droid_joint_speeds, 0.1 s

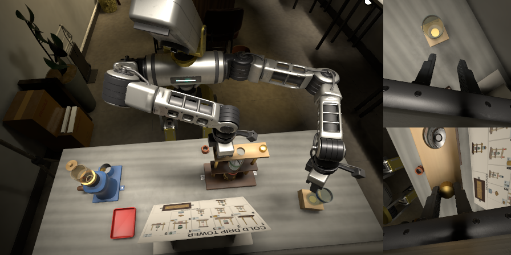R joints 125 -7 -108 82 -51 76 166, 367 109 1073, 0 0 -100, 100 5 0, 25. L joints 94 71 -90 95 -107 86 -112, 486 454 1004, 24 24 -94, 70 -71 0, 40. Torso joints 424. Base. Camera 642 6 1705, -52 1 -86, 5 100 -2

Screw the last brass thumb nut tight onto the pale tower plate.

[-0.01, -0.01, 0.00, -0.01, -0.01, 0.00, -0.02, 0.64, 0.00, -0.01, 0.00, -0.01, 0.00, 0.00, 0.00, 0.64, 0.000, 0.000, 0.000, 0.00]
